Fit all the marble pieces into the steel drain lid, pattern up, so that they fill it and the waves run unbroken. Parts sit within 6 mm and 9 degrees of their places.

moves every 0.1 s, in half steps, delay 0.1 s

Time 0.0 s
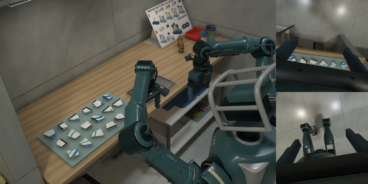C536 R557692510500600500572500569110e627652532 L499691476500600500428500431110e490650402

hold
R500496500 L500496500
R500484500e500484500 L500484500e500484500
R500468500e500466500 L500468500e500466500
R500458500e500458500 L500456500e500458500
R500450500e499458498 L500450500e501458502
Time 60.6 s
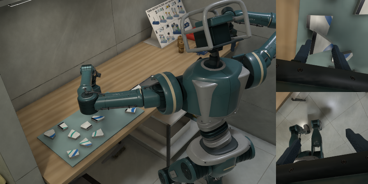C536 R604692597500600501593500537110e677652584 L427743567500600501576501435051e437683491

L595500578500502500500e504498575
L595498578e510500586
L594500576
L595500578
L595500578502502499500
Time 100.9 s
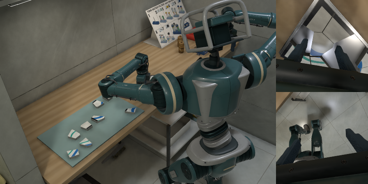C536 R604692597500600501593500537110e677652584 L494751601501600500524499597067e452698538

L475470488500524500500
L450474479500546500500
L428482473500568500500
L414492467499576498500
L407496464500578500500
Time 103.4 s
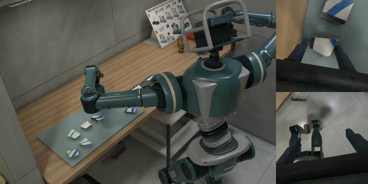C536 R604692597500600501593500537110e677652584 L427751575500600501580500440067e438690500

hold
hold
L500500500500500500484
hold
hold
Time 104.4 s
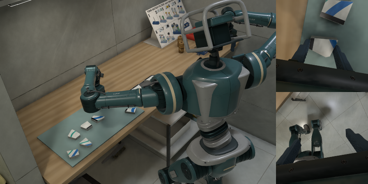C536 R604692597500600501593500537110e677652584 L428750575500600501580500440057e438689500

L524470514499502498500
L545478528
L566486542500504500500
L584490554
L597494561500502500500
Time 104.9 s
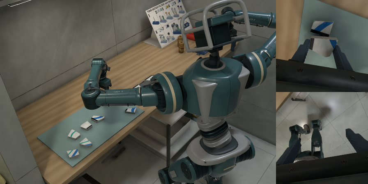C536 R604692597500600501593500537110e677651584 L440744582501600501579500438057e438689505

L601498564500504500500
L603498565
L603500565500502500500
L602500563502502499500e535502581
L602502563502504499500e541502580
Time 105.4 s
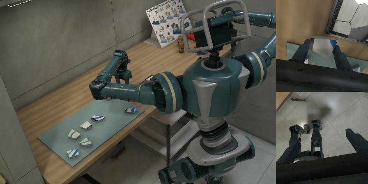C536 R604692597500600501593500537110e677651584 L468743600501600500577500436057e444691525

L600506562e548504581
L590510556500504500500
L573512547
L551512531502502499500
L530512518502502499500
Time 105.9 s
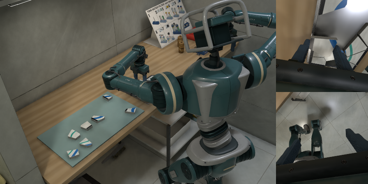C536 R604692597500600501593500537110e677652584 L491745614501600500575499434057e457692546

L514508508500502500500
hold
hold
hold
hold
L500502500500502500500
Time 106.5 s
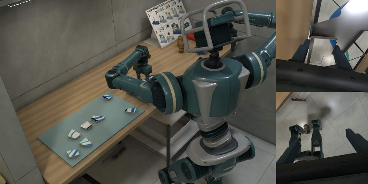C536 R604692597500600501593500537110e677652584 L495747616501600500575499433057e460693549

L502506499
L502514499
L500520500
L496516500
L495510498
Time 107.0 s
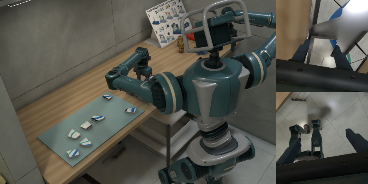C536 R604692597500600501593500537110e677652584 L495751616501600500574499433057e460695549

L496506497
L499504498
L500502500
hold
L500500500
hold
L500500500500500500510
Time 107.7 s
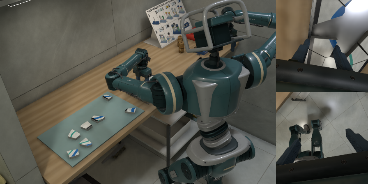C536 R604692597500600501593500537110e677652584 L494752616501600500574499433057e460695548

L500500500500500500506
hold
hold
hold
L500490500
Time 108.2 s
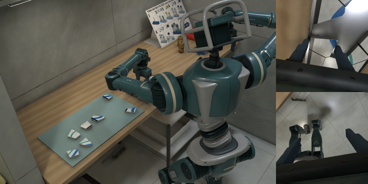C536 R604692597500600501593500537110e677652584 L494752616501600500574499433063e460695548

L497478499500502500500
L490470494500512500500
L475470488500524500500
L453476476500538500500
L433484464500552500500
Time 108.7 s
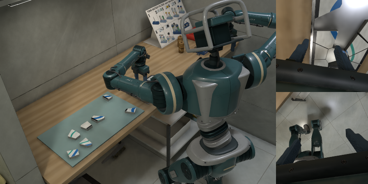C536 R604692597500600501593500537110e677652584 L491746614501600500567500426063e457693547

L417490456500558500500
L409494454500558500500
L409496454499558498500
L409500454499558498500
L411504453500558500500
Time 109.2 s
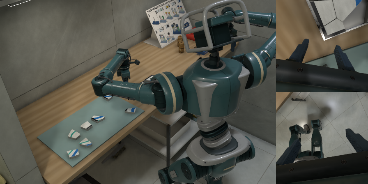C536 R604692597500600501593500537110e677652584 L469743603501600501520501402063e446690530

L411506453500560500500
L414510455498560501500
L423512460498556501500
L445514471500544500500
L468514483500530500500
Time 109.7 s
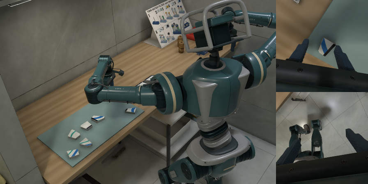C536 R604692597500600501593500537110e677652584 L443746590501600501462501407063e440689515

L487508493501516502500
L496502497
hold
hold
L497504499500500500484
L497510499
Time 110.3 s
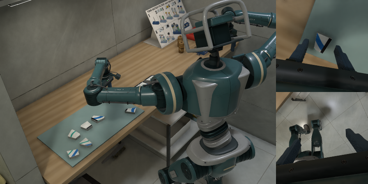C536 R604692597500600501593500537110e677652584 L441747588501600501453502412063e439689512

L499514498
L500514500
L500514500
L500512500
L500506500
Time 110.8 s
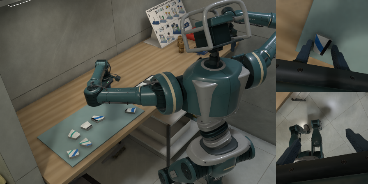C536 R604692597500600501593500537110e677652584 L440751588501600501453502412047e439691512

hold
hold
L500500500497500499484
hold
L500500500500500500500
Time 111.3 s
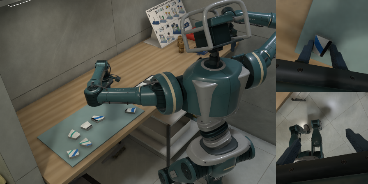C536 R604692597500600501593500537110e677652584 L440752588501600500453501412038e440691513

L500500500
L500492500
L500482500500500500493
L506472503500494500504
L516468509500484500500
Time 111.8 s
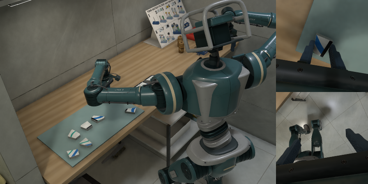C536 R604692597500600501593500537110e677652584 L440749588501600501453501412036e439690513

L536474519500464500500
L559482529500442500500
L573488538500426500500
L579494541500416500500e517500552
L579496541500412500500e520500553
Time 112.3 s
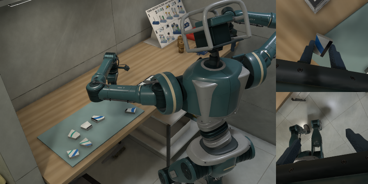C536 R604692597500600501593500537110e677652584 L455744595501600501501501400036e441690519

L578498539500412500500e523502556
L578500539500412500500
L581500540500410500500
L581500540500410500500
L579500541500412500500
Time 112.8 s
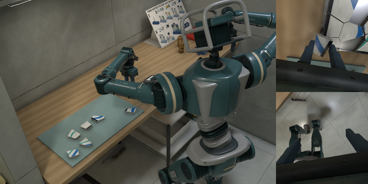C536 R604692597500600501593500537110e677652584 L477743606501600500576499435036e448691535

L579500541500410500500
L580500538501410502500
L578500539501412502500
L578500539500412500500
L578502539500412500500
